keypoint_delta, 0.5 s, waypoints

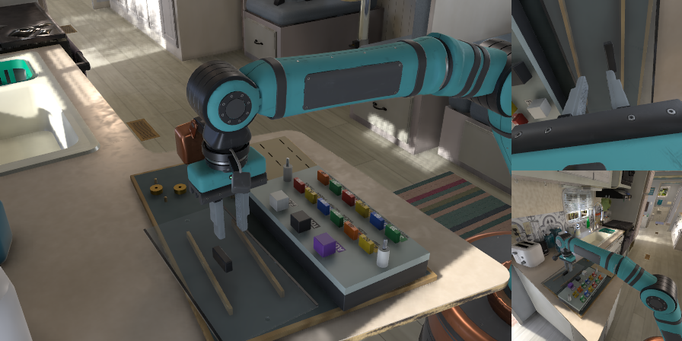R -54 524 705, 0 100 1, -87 0 -50, 29. Camera 608, -1 51 86, 100 3 0

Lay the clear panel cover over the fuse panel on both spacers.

R485513473500500501501500500
